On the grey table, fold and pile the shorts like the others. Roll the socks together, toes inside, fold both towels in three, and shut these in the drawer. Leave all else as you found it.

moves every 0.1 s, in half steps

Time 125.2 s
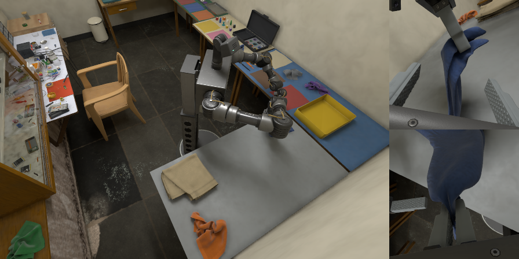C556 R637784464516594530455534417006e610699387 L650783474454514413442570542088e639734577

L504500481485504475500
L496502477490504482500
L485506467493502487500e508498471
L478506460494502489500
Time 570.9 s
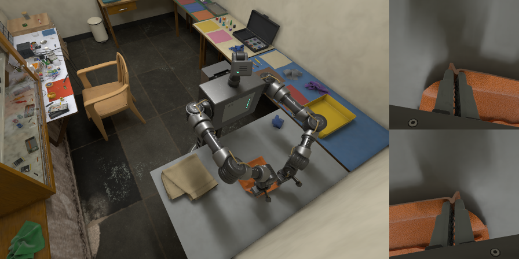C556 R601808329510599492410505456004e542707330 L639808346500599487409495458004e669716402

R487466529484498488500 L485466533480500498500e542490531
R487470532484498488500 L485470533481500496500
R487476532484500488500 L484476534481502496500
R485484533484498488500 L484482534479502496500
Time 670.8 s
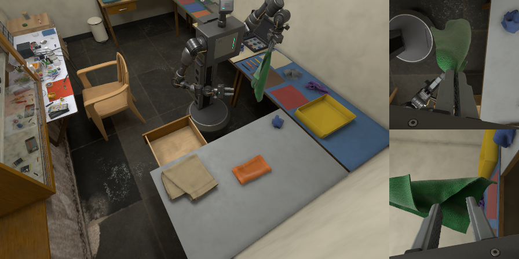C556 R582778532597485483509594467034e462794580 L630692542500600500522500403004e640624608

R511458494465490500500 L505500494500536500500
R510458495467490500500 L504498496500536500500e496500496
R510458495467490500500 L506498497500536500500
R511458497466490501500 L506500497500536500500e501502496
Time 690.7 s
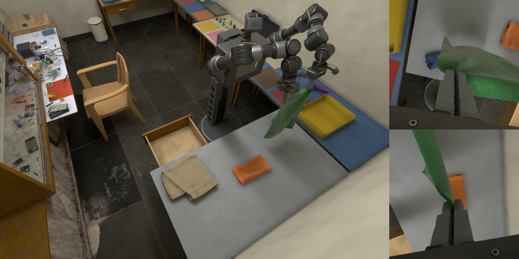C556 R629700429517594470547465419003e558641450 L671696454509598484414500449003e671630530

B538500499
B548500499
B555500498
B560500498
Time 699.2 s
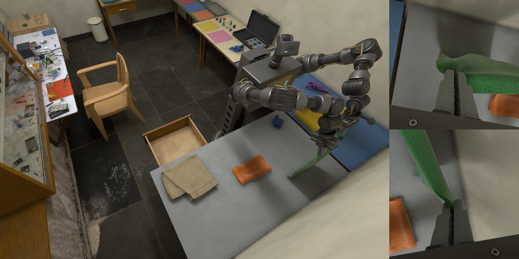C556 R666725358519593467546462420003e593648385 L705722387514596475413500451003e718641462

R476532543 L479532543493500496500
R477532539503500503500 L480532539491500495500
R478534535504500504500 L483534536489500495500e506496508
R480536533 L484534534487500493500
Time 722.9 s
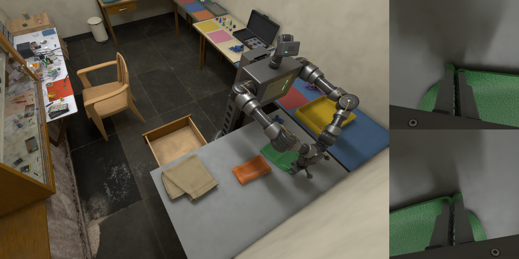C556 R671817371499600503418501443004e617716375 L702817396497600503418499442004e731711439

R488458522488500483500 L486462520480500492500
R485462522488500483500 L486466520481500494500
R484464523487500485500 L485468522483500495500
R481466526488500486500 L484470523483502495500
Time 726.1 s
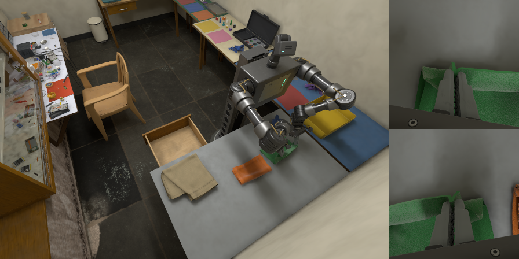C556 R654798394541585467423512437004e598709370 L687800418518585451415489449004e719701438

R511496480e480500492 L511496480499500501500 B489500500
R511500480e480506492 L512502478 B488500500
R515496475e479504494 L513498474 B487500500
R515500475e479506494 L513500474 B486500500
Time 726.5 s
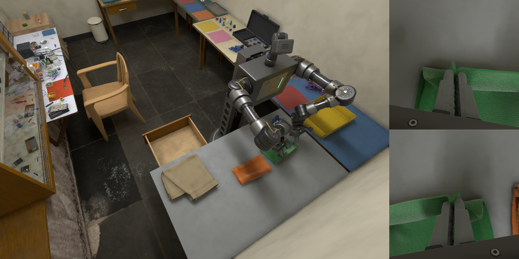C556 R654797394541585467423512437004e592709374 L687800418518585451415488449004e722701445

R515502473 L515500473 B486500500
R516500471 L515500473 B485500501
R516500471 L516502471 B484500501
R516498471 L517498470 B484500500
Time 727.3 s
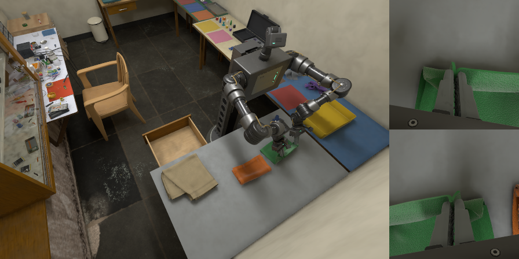C556 R654798394541585467423512437004e581710384 L687800418518585451415489449004e723702462

R517498470 L516498468 B484500500
R516500468 L517500467 B483500500
R517500470 L517500470e504496501 B484500500
R516498471 L516498471 B484500500
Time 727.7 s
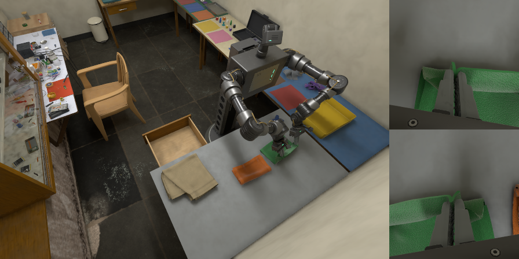C556 R654798394541585467423512437004e577711390 L687800418518585451415488449004e721702469

R517498470 L516498471 B484500500
R516500471 L516500471 B485500500
R515500473 L515500473 B486500500
R515500475e506492500 L513500474 B487500501
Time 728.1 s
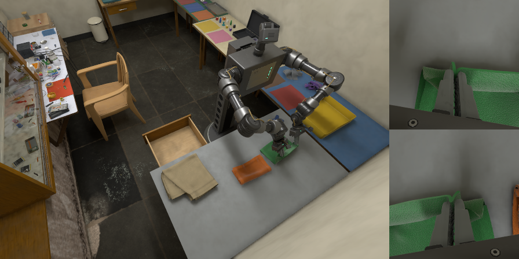C556 R654798394541585467423512437004e574711396 L687800418518585451415488449004e719702476

R513498477e506494503 L512500476 B488500501
R512498478 L513500477 B488500500
R511500480 L511500480 B489500500
R509500481 L511498483 B490500500
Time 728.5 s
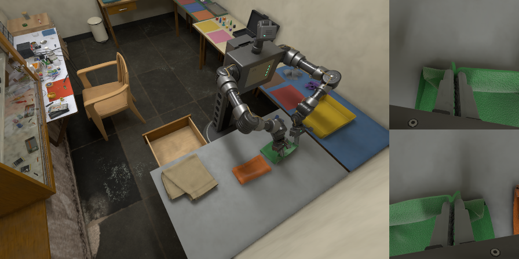C556 R655798394541585467423512437004e573710401 L688800418518585451415488449004e716703480

R509500484 L509498484 B492500500
R508500486 L508500486 B493500500
R508500488 L507500487 B494500500
R505500491 L504500490 B495500500
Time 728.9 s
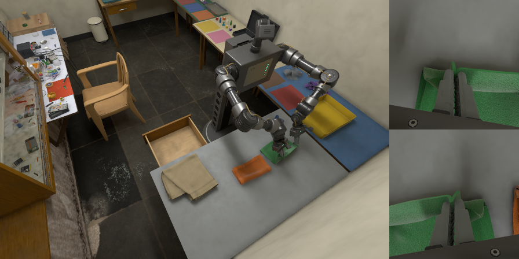C556 R655798394541585467423512437004e572711404 L688800418518585451415488449004e714703483

R504500493 L504500493 B496500500
L501500496
hold
hold
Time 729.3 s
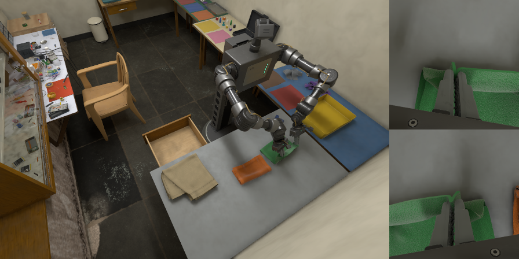C556 R655798394541585467424512437004e572711405 L688800418518585451415488449004e714703484

hold
hold
hold
R495500509497500497500 L496500507499500499500
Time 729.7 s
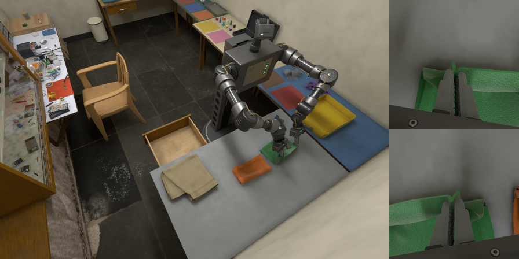C556 R655798394541585467424512437004e572711405 L688800418518585451415488449004e714703484

R489500514496500496500 L489500514496500496500
R482502525493498493500 L481500523493500493500
R477504530493498490500 L477500530490500493500
R474508533491498489500 L477504533490498490500
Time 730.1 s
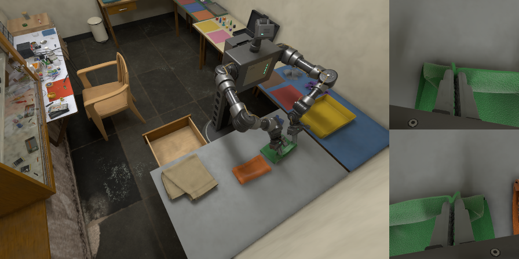C556 R652798398544582464424513436004e568712404 L685800422521582447415489449004e713704483

R477508533490500490500 L476506532490498490500
R478510529490500490500 L476508532490498490500
R480512530490498490500 L478510532490500490500
R480514530491498492500 L480512530491500492500
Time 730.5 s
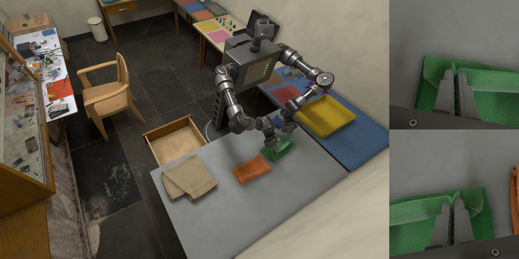C556 R647800404550576458425513435004e563717403 L680801428527577442415491449004e708707480

R481516529490500493500 L481512529491498492500
R482520527491502495500e499524504 L480516528491498492500e455526477
R482524527490502496500 L480522528491500492500e450532478
R484528526490502496500 L482526527491500492500
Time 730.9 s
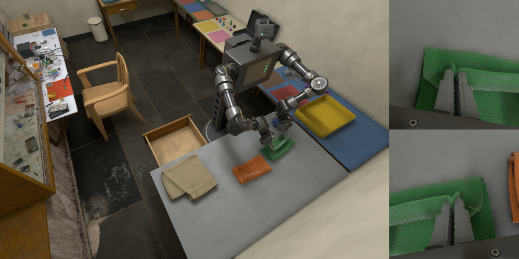C556 R644803409552572454425512435004e562722404 L676804433531572438415493448004e700712476

R485530525490500496500 L484526526493498493500
R486526520491500495500 L485524522494498495500e450534483
R490518513 L489518514496500496500e457520487
R496510507497500497500 L495508509497500497500e474510492
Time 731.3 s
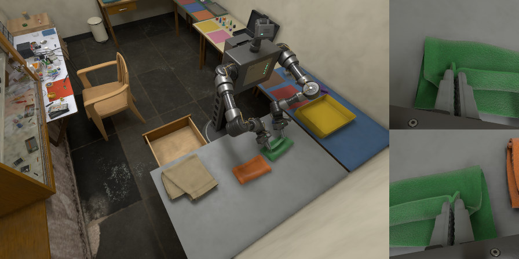C556 R640809414554567448425510434004e562727405 L673809438535567435415494448004e691719472

Le489504498
hold
hold
L499500499
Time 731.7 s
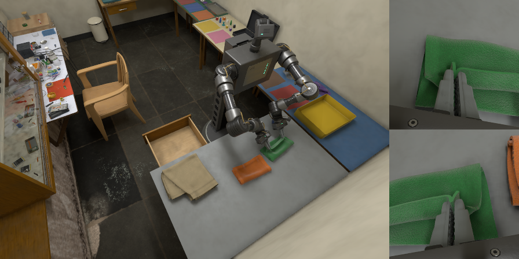C556 R640810414554566448425509434004e562727405 L673810439535567435415494448004e689720472

hold
L500500500
hold
hold
R499498501500500500532 L500500500500500500532
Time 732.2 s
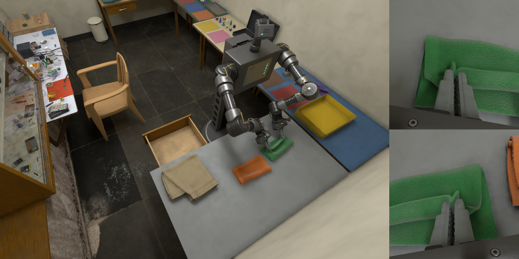C556 R640810414554566448425509434004e562727405 L673810439535567435415494448004e689720472

hold
hold
R501500501500500500500
hold
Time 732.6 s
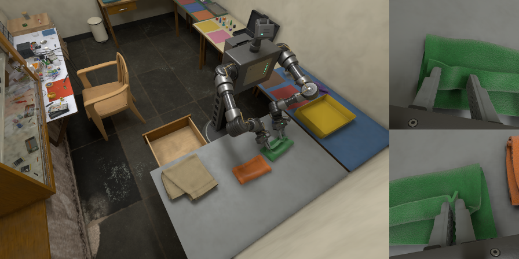C556 R640810414554566448425509435013e562727405 L673810439535567435415494448036e689720472

hold
hold
hold
R496500499 L502500504
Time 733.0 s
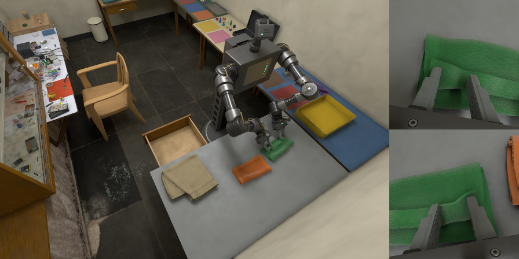C556 R640810414554566448425509435036e562727405 L673810439535567435415494448036e689720472

R489500498 L505500510e496494496
R483500498 L509500514e489488495
R481498496e481498496 L510498515e484484496
R486498498e480502498 L509498514e490490496
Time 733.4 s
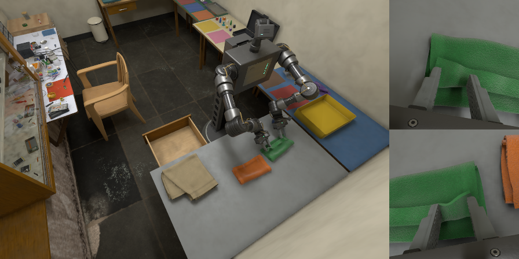C556 R638810414554566448425509434036e560726405 L674810441535567435415494448036e688718471

R493500499
hold
R500500500
hold
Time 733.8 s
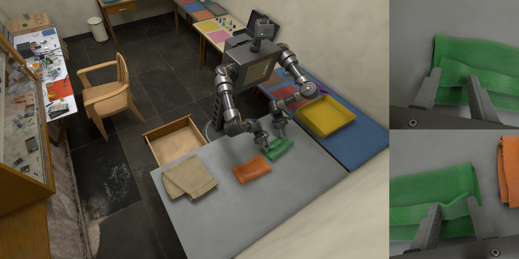C556 R637810413554566448425509435036e558727404 L675810442535567435415494448036e687717471

hold
hold
R493500510501500501500 L493500510e484500493
R485500519503500503500 L489500520501500501500e474496489
R477496530504500504500 L480496533504500504500e466490487
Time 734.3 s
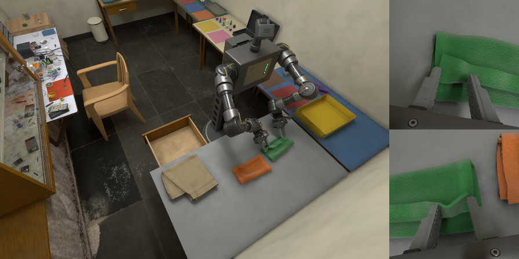C556 R635810415553567449425509435036e557727404 L674810444535567435415494448036e685717470

R471494536507500504500 L477492539507500504500e454482487
R471488536507500504500 L479488537507500504500e452476487
R474486531509500505500 L484486532507500504500e460470490
R485484522509500505500e507514507 L488484522509500505500e483466495
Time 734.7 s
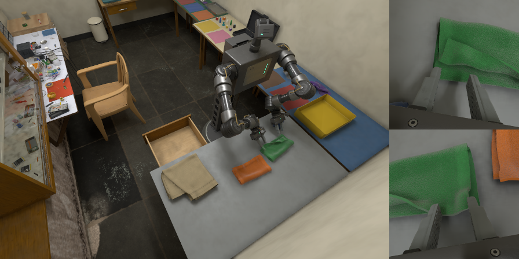C556 R630808422551571452425510435036e554730405 L669808451533571438415493448036e676713468

R492482512509500508500e519508504 L492482514510500507500e504460498
R495480506510500510500e528488502 L496480510512500508500e531454505
R497472503513502510500e532464495 L497474506513500510500e551450513
R497466503514502511500 L499466504516500509500
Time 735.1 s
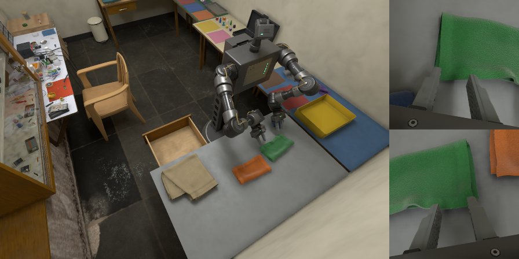C556 R628803424548577458424511436036e558728405 L668804453529577444415493447036e681704469

R497462503514500511500 L497462503516500509500
R499466501513500510500 L497464503513500510500
R499474501509500508500e517450494 L497472503509500508500
R499486501e515464495 L499484501
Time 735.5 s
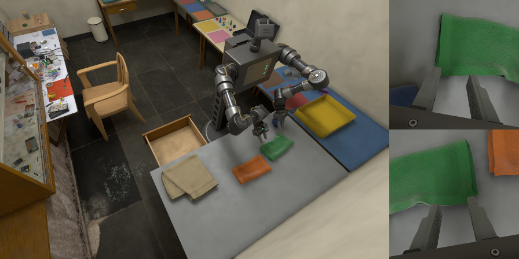C556 R628797424542583465423512437036e562718403 L668797454524584451416492447036e691694472

R500494500501500501500
hold
hold
hold
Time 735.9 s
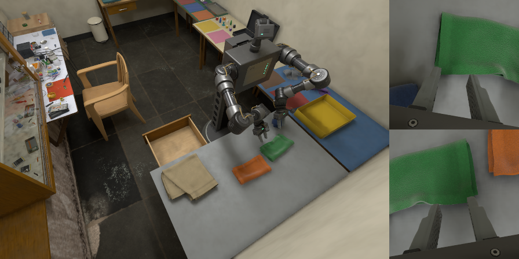C556 R628796424542584465423512437036e562716403 L668796454523584451416492447036e692693473

hold
R501500499500494503524 L504498498504506498524
R501498496499486507500 L507498496507514498500
R502498489499476510500 L511498491510524495500
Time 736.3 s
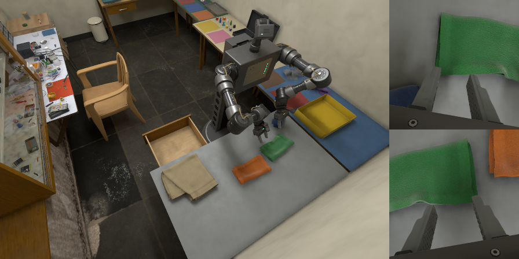C556 R628796424541585467426510434056e561716403 L668796453522585452414494450043e695693474

R505496486499468513500 L512498490513532495500
R505496486500464514500 L514496488513536495500
R507496487500464514500 L514496488514536497500
R507498487499464516500 L514498488514536497500
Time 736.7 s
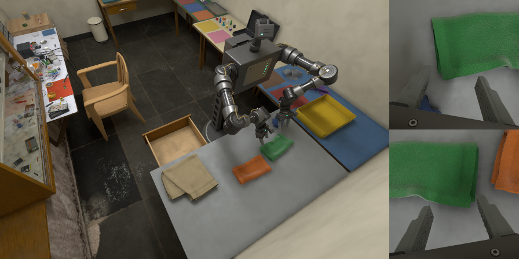C556 R629795421540589476442504418060e555715402 L671795451514589456404501471060e708692481

R507498484499464516500 L514500488514536497500
R508498486499466516500 L514500488513536495500
R508500486500466514500 L512500487514538494500e523490519
R507502487500464514500 L510500487514536494500
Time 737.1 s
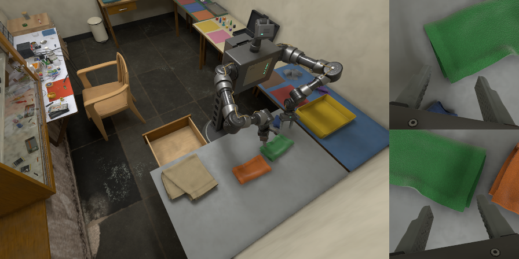C556 R631795418535592484464498407060e555713402 L674795449507592462400506496060e716692487

R507500484498464514500 L512500487515536495500
R508500486498464514500 L512500487514536497500
R509500484499466516500 L511500486513536495500
R510502487499466516500 L511502486514536494500
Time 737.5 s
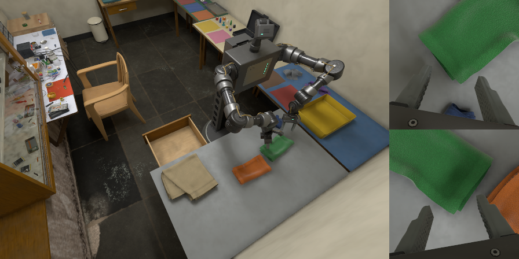C556 R632795415528596491489494401060e558710402 L676795446501596471403508522060e718690489

R510502487499466516500 L509502484514536494500e497502497
R508502486499464516500 L509502484515536495500e501512499
R509502484500466514500 L510504487514534497500
R512504484500464514500 L511504486513534495500
